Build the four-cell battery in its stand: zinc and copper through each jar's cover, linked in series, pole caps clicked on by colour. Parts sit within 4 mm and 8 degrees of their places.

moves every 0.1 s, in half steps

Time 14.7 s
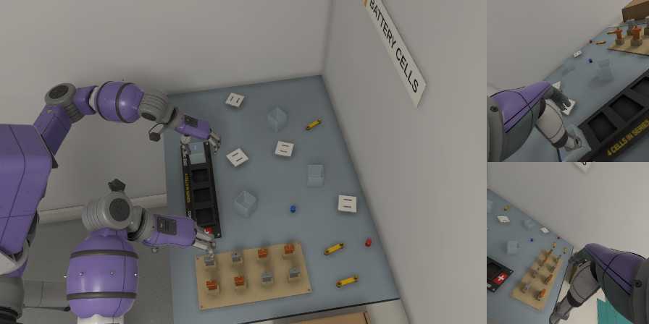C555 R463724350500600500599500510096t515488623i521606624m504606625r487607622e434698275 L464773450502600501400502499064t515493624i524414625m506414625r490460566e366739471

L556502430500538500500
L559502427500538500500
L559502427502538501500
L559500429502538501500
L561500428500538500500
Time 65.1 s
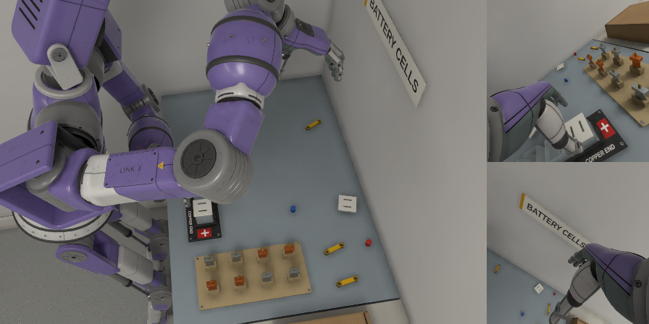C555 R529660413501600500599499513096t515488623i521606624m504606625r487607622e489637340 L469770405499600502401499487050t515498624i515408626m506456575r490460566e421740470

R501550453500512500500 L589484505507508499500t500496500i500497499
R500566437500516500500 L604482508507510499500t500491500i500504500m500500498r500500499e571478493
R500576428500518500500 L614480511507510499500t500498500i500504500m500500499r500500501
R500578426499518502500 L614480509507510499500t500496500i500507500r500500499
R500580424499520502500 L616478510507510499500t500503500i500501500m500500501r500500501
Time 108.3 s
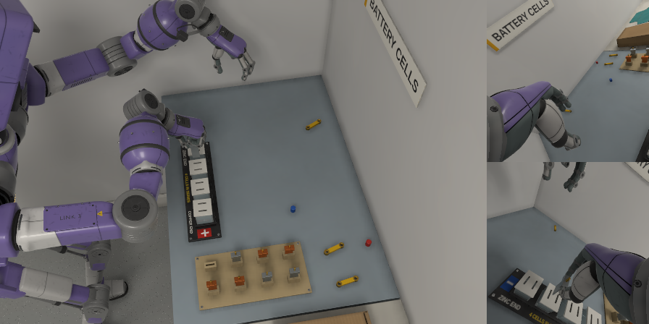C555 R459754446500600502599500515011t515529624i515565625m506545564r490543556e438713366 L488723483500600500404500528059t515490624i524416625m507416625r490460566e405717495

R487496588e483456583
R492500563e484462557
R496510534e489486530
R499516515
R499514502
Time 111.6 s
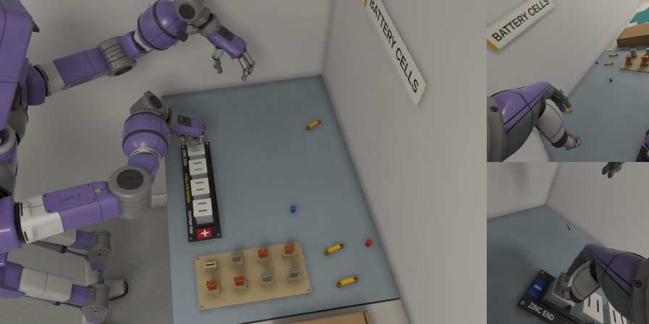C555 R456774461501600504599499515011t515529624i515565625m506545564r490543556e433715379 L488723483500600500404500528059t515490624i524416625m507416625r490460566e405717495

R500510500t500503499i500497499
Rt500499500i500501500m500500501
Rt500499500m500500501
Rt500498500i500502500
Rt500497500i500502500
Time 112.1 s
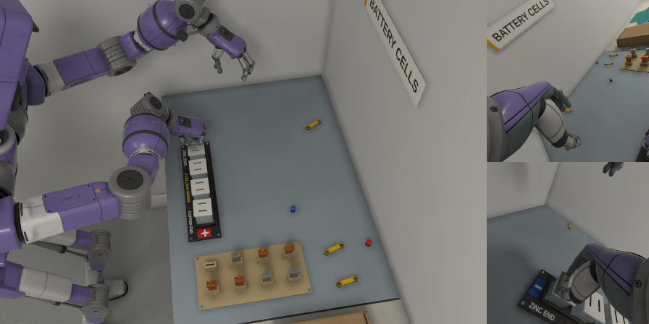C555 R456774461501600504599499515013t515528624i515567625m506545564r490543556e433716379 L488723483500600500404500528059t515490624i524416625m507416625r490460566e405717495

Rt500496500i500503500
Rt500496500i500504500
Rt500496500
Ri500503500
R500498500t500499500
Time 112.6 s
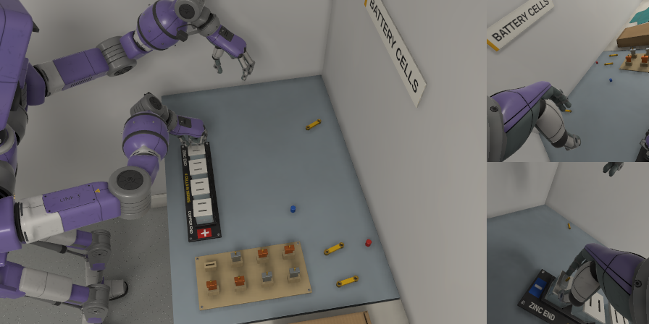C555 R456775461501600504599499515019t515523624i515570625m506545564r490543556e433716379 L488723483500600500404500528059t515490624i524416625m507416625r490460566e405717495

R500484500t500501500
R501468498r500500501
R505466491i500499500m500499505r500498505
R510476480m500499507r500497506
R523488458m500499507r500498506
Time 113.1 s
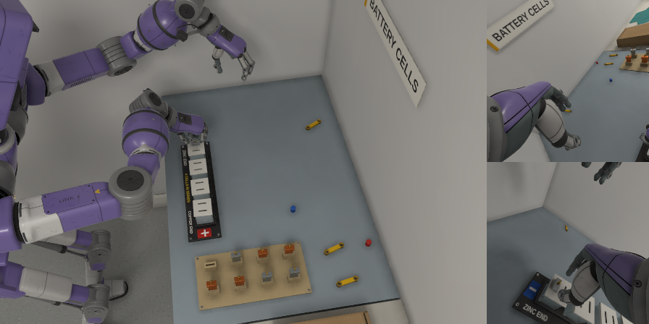C555 R458769458501600504599499515018t515524624i515571625m506543569r490540561e434713377 L488723483500600500404500528059t515490624i524416625m507416625r490460566e405717495

R536496438t500499500m500500502r500500505
R547500416499500502500m500500502r500500504
R554500402t500496500i500503500m500500502e522500408
R557500397497500501500e516500403
R558500395i500502500m500500502
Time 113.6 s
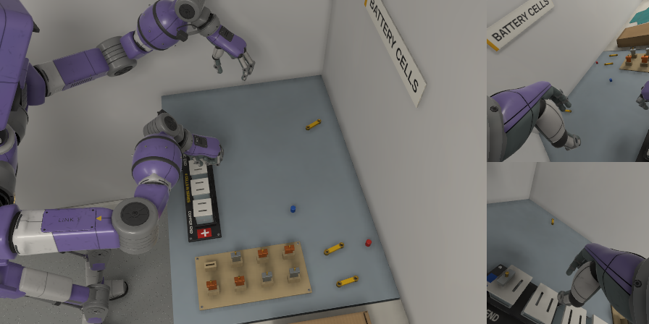C555 R469768437500600503599499515022t515521624i515573625m507543573r490540565e440712356 L488724483500600500404500528059t515490624i524416625m507416625r490460566e405717495

R556500398
R559502397
R559502397
R556500398497500501500
R556500398
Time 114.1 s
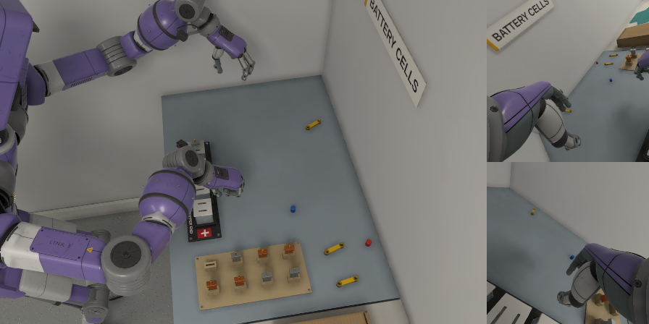C555 R486768409500600502599500515023t515520624i515573625m507543574r490540565e439710333 L488723483500600500404500528059t515490624i524416625m507416625r490460566e405717495

R556500398
R557500397
R556500398498502499500
R556500398
R553500404
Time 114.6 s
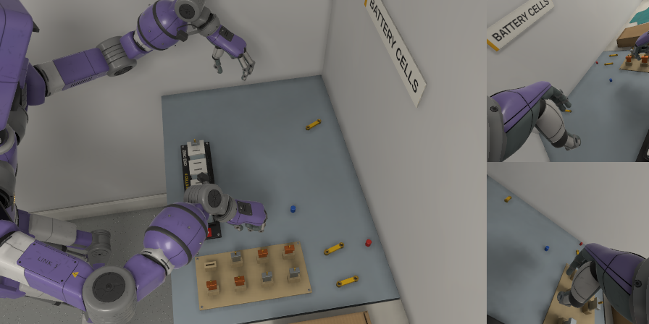C555 R500768382500600501599500514023t515520624i515573625m507543574r490540566e435708317 L488723483500600500404500528059t515490624i524416625m507416625r490460566e405717495

R545500420
R536504438
R520510465
R509516482498500499500
R503514495
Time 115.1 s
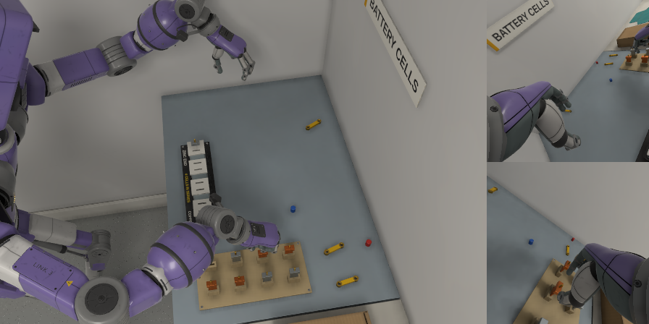C555 R507771371500600500599500515023t515520624i515573625m507543574r490540566e432708312 L488723483500600500404500528059t515490624i524416625m507416625r490460566e405717495

hold
hold
hold
R499512502
R499526502
R500532500
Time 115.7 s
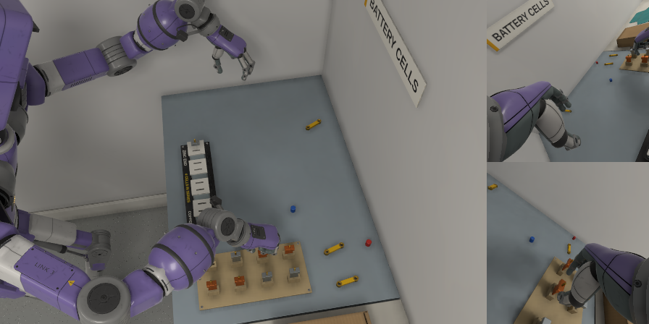C555 R507774371500600500599500515023t515520624i515573625m507543574r490540566e432710313 L488723483500600500404500528059t515490624i524416625m507416625r490460566e405717495

R500528500
R498524499
R500518500
R500512500
hold
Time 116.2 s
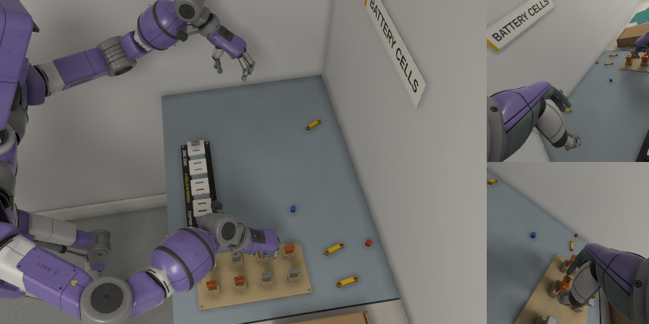C555 R507779371500600500599500515023t515520624i515573625m507543574r490540566e432712314 L488723483500600500404500528059t515490624i524416625m507416625r490460566e405717495

hold
Rt500502500i500498500
Rt500504500i500496500
Ri500496500
Rt500504500i500496500
Ri500496500
Rt500503500i500496500
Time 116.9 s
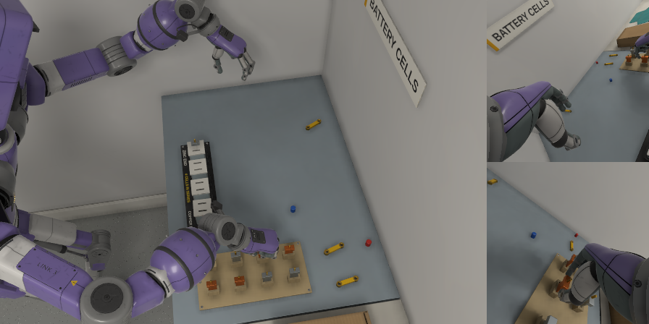C555 R507779371500600500599500515016t515525624i515569625m507543574r490540566e432712314 L488723483500600500404500528059t515490624i524416625m507416625r490460566e405717495

Ri500495500
Rt500503500i500495500
Ri500497500
Ri500497499
Rt500506499i501492498m500501498r500501498
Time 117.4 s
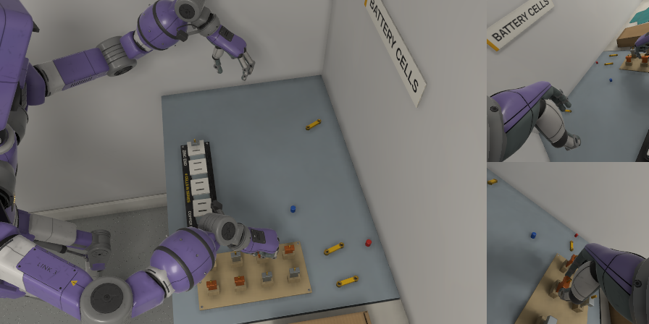C555 R507779371500600500599500515012t515527624i515565626m507543574r490540565e432712314 L488723483500600500404500528059t515490624i524416625m507416625r490460566e405717495

Rt501511497i502488496m500500497r500500497
R500496500m500500497r500500497
R500480500t501512497i502488497m500500497r500500497
R500460500m500500497r500500497
R498454504m500500497
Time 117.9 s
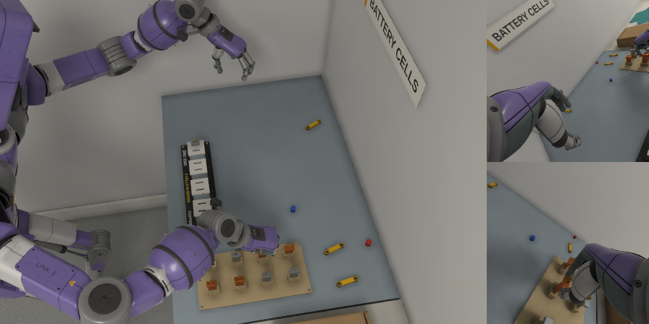C555 R507774371501600500599499515011t515527624i516563625m507544569r490540561e432711313 L488723483500600500404500528059t515490624i524416625m507416625r490460566e405717495

R495458511m500500497r500501497
R484470528499500502500
R473480549m500500497r500501497
R458484575
R447482592
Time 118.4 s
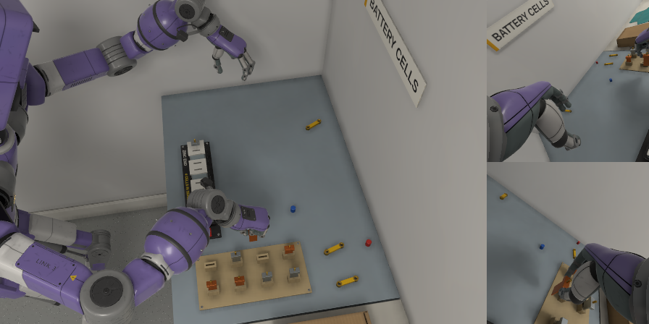C555 R500767383500600500599500515011t515527624i516563626m507544565r490541557e434708315 L488723483500600500404500528059t515490624i524416625m507416625r490460566e405717495

R443480599498500499500m500501498r500501499e522490549
R442480601e524490559
R439480606497500501500e524490568
R439482603
R440480604
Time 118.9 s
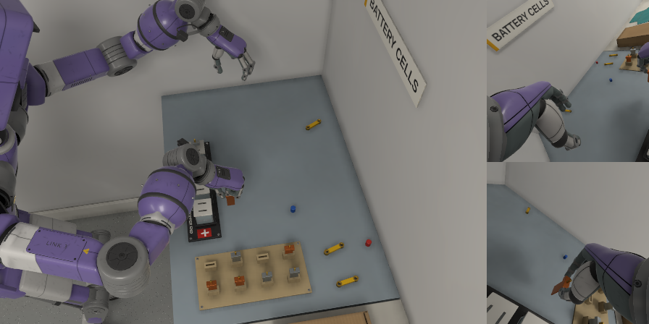C555 R484763409500600498599500514012t515527624i516563626m507545563r490542556e439706331 L488724483500600500404500528059t515490624i524416625m507416625r490460566e405717495

R442478601
R441480603498498499500
R443482599
R441480603
R442478601
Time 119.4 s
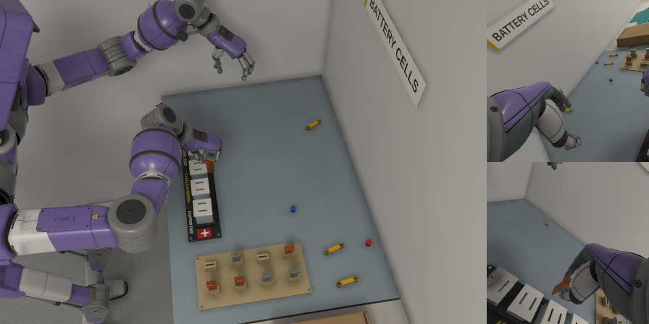C555 R469757435500600497599500515012t515527624i516563626m507545563r490542556e441704354 L488723483500600500404500528059t515490624i524416625m507416625r490460566e405717495

R442478601
R447482592497500501500
R455488576
R469494552
R484506528
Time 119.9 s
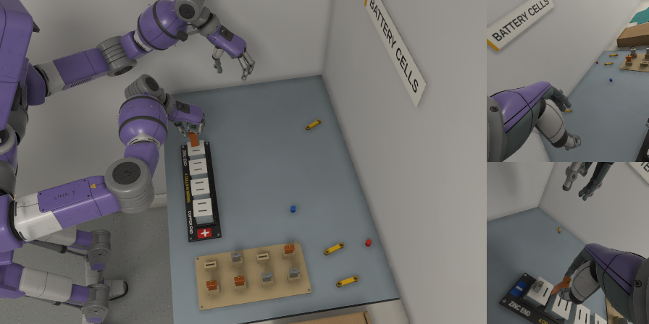C555 R458754453500600496599501515012t515527624i516563626m507545563r490542556e437702375 L488723483500600500404500528059t515490624i524416625m507416625r490460566e405717495

R493516514
R497516505
hold
hold
Rt502512497r500501500
hold
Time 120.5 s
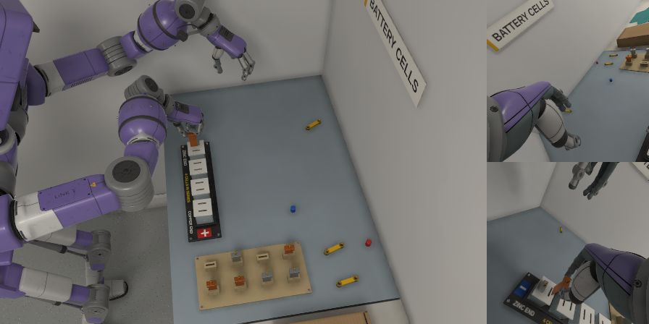C555 R457757455500600496599500515012t515527624i516563626m507545563r490543556e436703377 L488723483500600500404500528059t515490624i524416625m507416625r490460566e405717495

hold
hold
hold
R503500499
hold
hold
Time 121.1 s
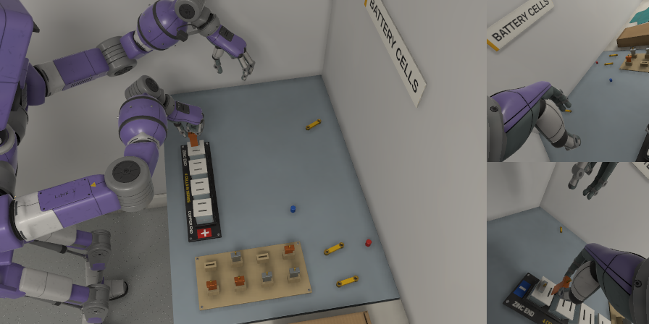C555 R458757455500600496599500515012t516527624i516563626m507545563r490543556e436703377 L488723483500600500404500528059t515490624i524416625m507416625r490460566e405717495

hold
R500502500
R502506501499500497500
R502510501
R502510501
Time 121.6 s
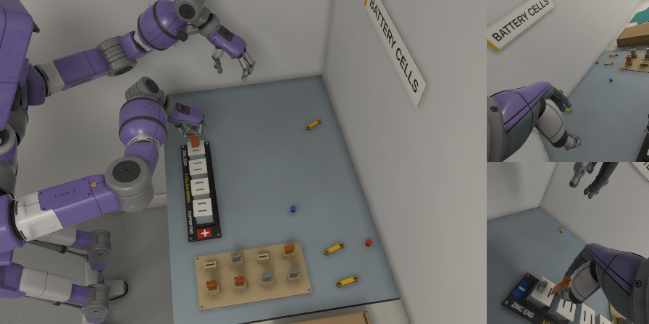C555 R458758455501600496599499515012t516527624i516563626m507545563r490543556e436704378 L488723483500600500404500528059t515490624i524416625m507416625r490460566e405717495

R500512500
R500512500
R500512500
R500512500
R500510500
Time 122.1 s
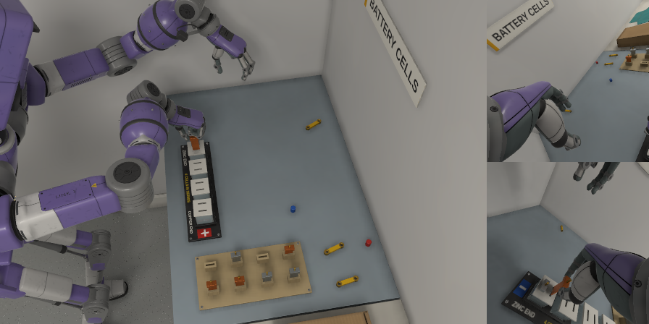C555 R458761455501600496599499515012t516527624i516563626m507545563r490543556e436705378 L488723483500600500404500528059t515490624i524416625m507416625r490460566e405717495

R500508500
R500508500
R500508500
R500506500
R500506500
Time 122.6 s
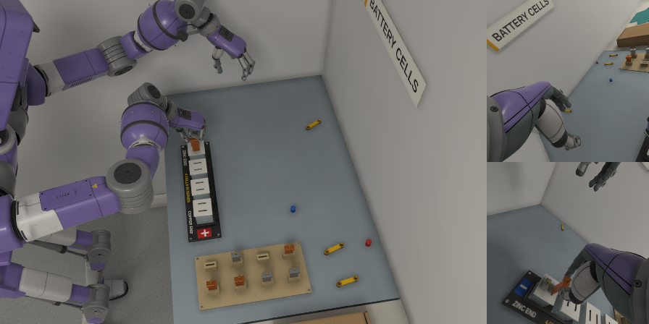C555 R458763455501600496599499515012t516527624i516563626m507545563r490543556e435707378 L488723483500600500404500528059t515490624i524416625m507416625r490460566e405717495

hold
R500502500
hold
hold
R500518500e496526500
R500536500e492546498
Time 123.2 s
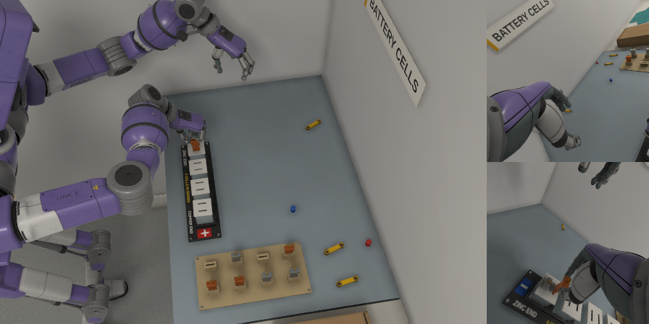C555 R458766455501600496599499515012t516527624i516563626m507545563r490543556e435708378 L488723483500600500404500528059t515490624i524416625m507416625r490460566e405717495

R501548498e492546498
R500544500
R500536500
R500522500t501509498i501491497
R500510500t500503499i500497499
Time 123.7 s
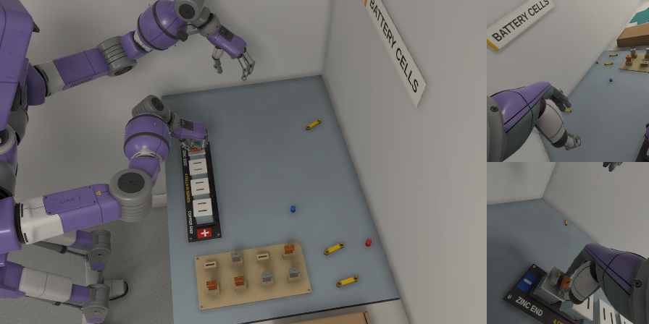C555 R458774455501600496599499515012t516527624i516563625m507545563r490543556e433716378 L488723483500600500404500528059t515490624i524416625m507416625r490460566e405717495

Rt500499500i500501500
R500504500t500499500i500502500
Rt500498500i500502500
Rt500498500i500503500
Rt500496500i500504500
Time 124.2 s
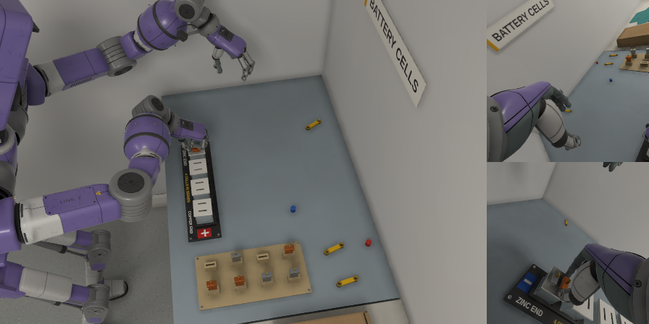C555 R458774455501600496599499515015t515525624i516565625m507545563r490543556e433716378 L488723483500600500404500528059t515490624i524416625m507416625r490460566e405717495

Ri500505500
R498500499t500496500i500505501
R498484499t500496500
R501470498
R505466491t500501500i500501500m500499504r500499503
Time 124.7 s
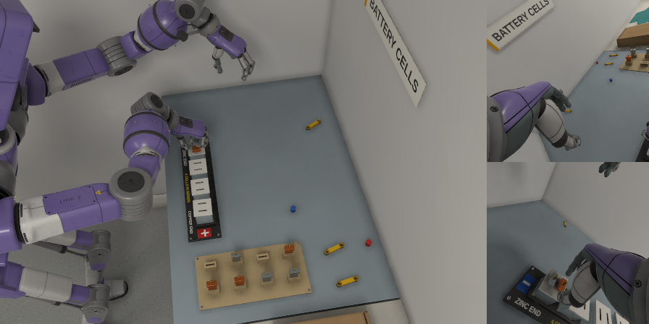C555 R458771455501600496599499515022t515520624i516571626m507545563r490543556e434714378 L488723483500600500404500528059t515490624i524416625m507416625r490460566e405717495

R506476479t500503501m500499507r500498506
R516488454m500498507r500497507
R525496429m499500506r500498506
R534500407502500501500i500499500m499500504r500499504
R537500396t499498500i499502500m500501503
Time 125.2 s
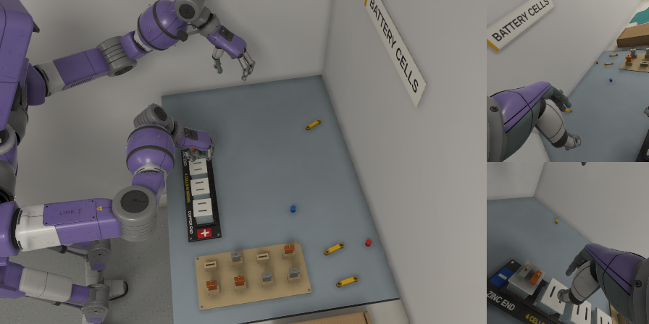C555 R464768439501600497599499515019t515523625i516571626m506543573r490540565e439712364 L488723483500600500404500528059t515490624i524416625m507416625r490460566e405717495

R539500388t499497500e512500387
R539500388t500497500r500500501
R539500388502502501500m500500501
R540500386
R538500389502500501500
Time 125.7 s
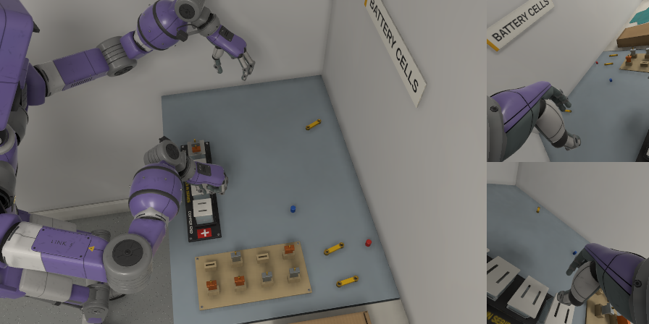C555 R474768410501600498599499515023t515520625i515573626m507543574r490540566e439711335 L488723483500600500404500528059t515490624i524416625m507416625r490460566e405717495

R541500388
R540500390502500501500
R537500391
R539500388
R537500391502500501500
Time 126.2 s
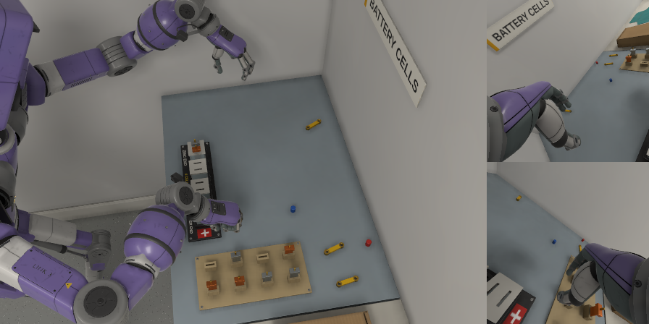C555 R485768382501600499599499515023t515520625i515573626m507543574r490540566e431709311 L488723483500600500404500528059t515490624i524416625m507416625r490460566e405717495

R533500409
R523502433
R515510461
R508518479
R502514492
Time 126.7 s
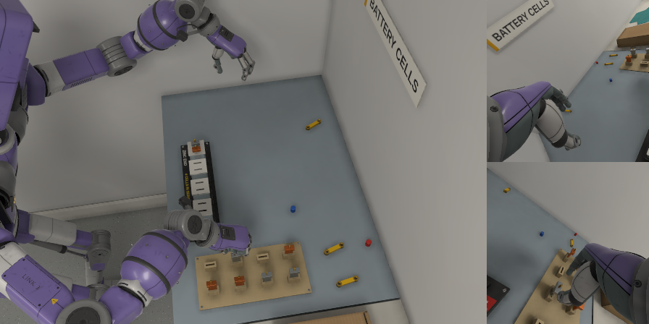C555 R489770369500600500599500515023t515520625i515573626m507543574r490540566e425708301 L488723483500600500404500528059t515490624i524416625m507416625r490460566e405717495

hold
hold
hold
hold
R499514502
R499524502
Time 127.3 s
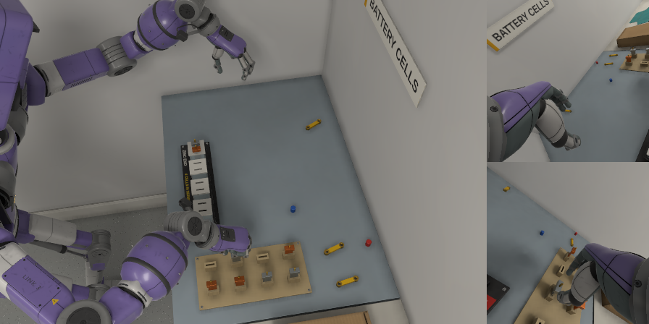C555 R489772369500600500599500515023t515520625i515573626m507543574r490540566e425709301 L488723483500600500404500528059t515490624i524416625m507416625r490460566e405717495

R499530502
R500528500
R500526500
R500520500
R500510500
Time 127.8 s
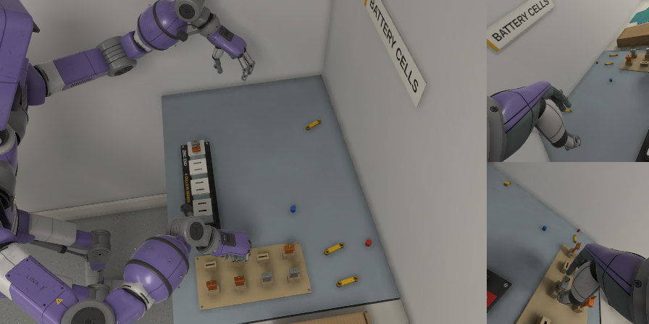C555 R489778369500600500599500515023t515520625i515573626m507543574r490540566e425712302 L488723483500600500404500528059t515490624i524416625m507416625r490460566e405717495

hold
hold
Rt500504500i500495500
Rt500506500i500493500
Rt500506500i500493500
Rt500505500i501493500
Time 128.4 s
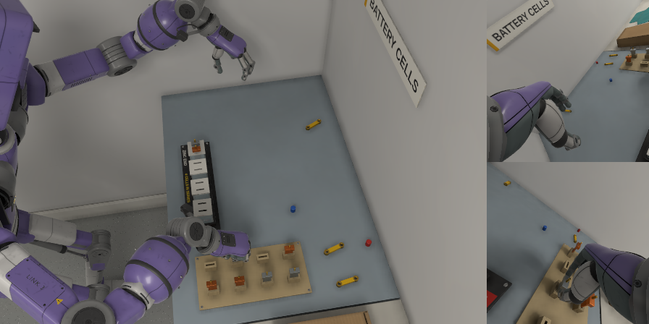C555 R489779369500600500599500515015t515525625i515567626m507543574r490540566e425712302 L488723483500600500404500528059t515490624i524416625m507416625r490460566e405717495

Rt500505500i501493500
Rt500505500i500498500
Rt500505499i500494498
Rt500509497i501489496m500500497r500500498
R500498500t501512496i502485495r500500497
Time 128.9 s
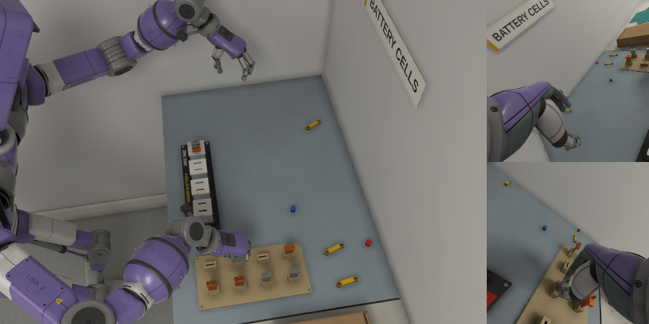C555 R489779369500600500599500515012t515528625i515565626m507543574r490540566e425712302 L488723483500600500404500528059t515490624i524416625m507416625r490460566e405717495

R500480500t501513496i502487496m500500497
R500458500m500500497r500500497
R498438504m500500497r500500497
R496430512m500500497
R493434523m500500497r500500497
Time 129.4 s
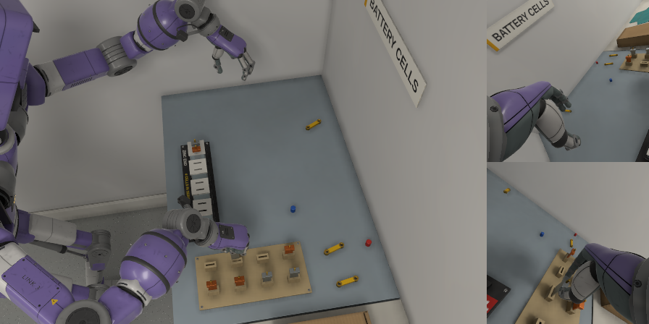C555 R489767370501600500599499515011t515528624i515563625m507544569r490540561e425708301 L488723483500600500404500528059t515490624i524416625m507416625r490460566e405717495

R485446537e516472517
R476458555m500500497r500501497
R472466573502500501500
R464476594m500500497r500501498
R459486603
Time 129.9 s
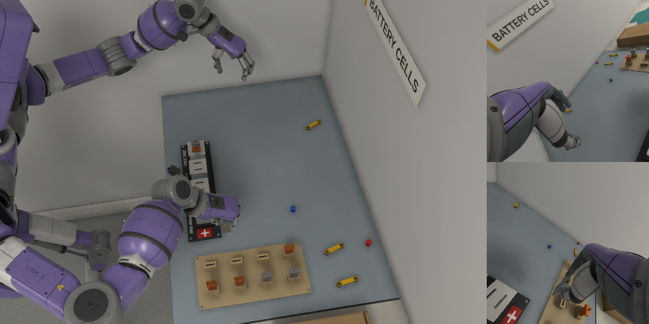C555 R482757385500600501599500515011t515528624i515563625m507544565r490541557e432703310 L488723483500600500404500528059t515490624i524416625m507416625r490460566e405717495

R456490608
R457492611m500501499r500502499
R458494609502500501500
R456494608
R457494606
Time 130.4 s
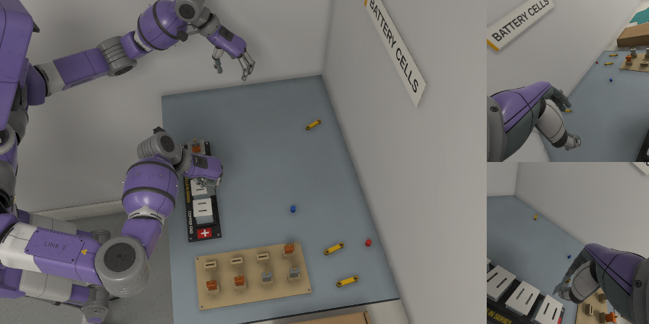C555 R472755411500600501599500515012t515528624i515563625m507545563r490543556e440704333 L488723483500600500404500528059t515490624i524416625m507416625r490460566e405717495

R456494608
R459494607503500499500
R460494601
R468496580
R476500555
